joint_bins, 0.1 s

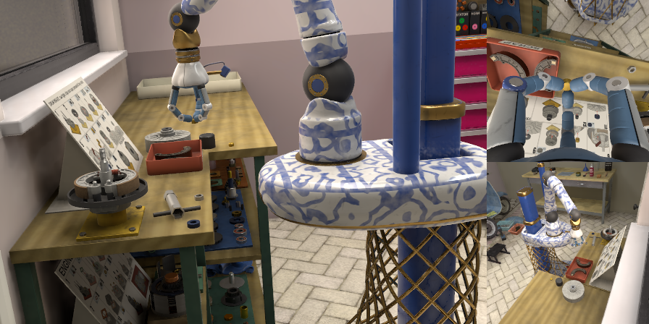R joints 38 7 8 122 -2 51 -99, 363 -178 941, 0 -1 -100, 32 95 -1, 10, tips 0 -15 133, 10 6 132, -11 6 133. Torso joints 479. Camera 325 1209 1225, -5 -96 -28, -99 8 -7

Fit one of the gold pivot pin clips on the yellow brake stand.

118 127 133 124 127 133 152 0 128 129 127 127 127 127 128 128 128 128
